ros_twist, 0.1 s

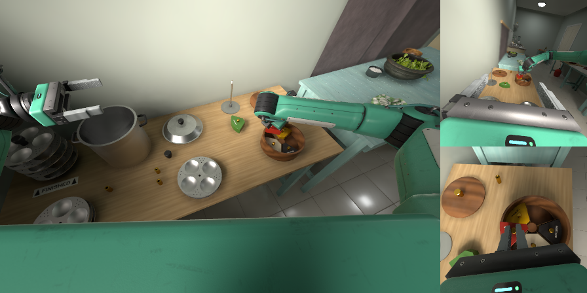R 602 -262 111, 35 -47 -81, -79 -61 1, 12. L 487 318 363, 37 -92 -7, -93 -37 -1, 110. Camera 126 -1 639, 57 -2 -82, -3 -100 0

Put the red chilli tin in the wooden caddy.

right_twist: {linear: {x: -0.007, y: -0.003, z: -0.121}, angular: {x: 0.00, y: 0.00, z: 0.00}}
right_gripper: {position: 0.000}
left_twist: {linear: {x: 0.000, y: 0.000, z: 0.000}, angular: {x: 0.00, y: 0.00, z: 0.00}}
left_gripper: {position: 0.110}
